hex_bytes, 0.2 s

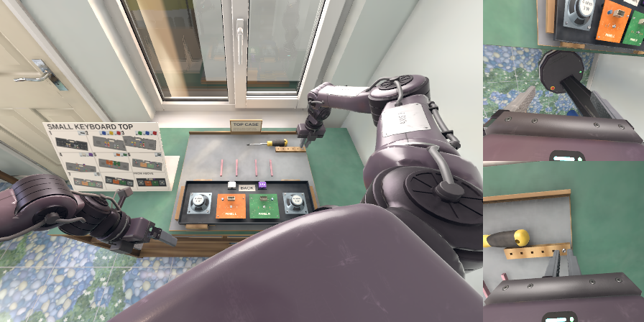R 302 678 564, 0 100 0, 100 0 1, 14. L -244 558 103, 35 93 -10, 94 -35 1, 110. Base. Head -30 55. Camera 732, 0 82 57, 100 0 0

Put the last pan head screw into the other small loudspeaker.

7FB80482B800800800E01800800800800800800000800800800800800
